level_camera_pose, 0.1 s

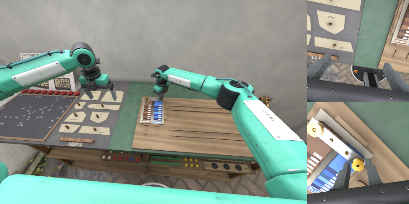R 54 555 572, 0 100 0, 66 0 75, 32. L -250 377 392, 0 100 0, 100 0 -7, 110. Base. Camera 1450, 0 72 69, 100 0 0
R514639393500600500566500575032 L438594348500600500600500493110 B500500500

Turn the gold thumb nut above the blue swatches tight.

R514639393500600500523500597032
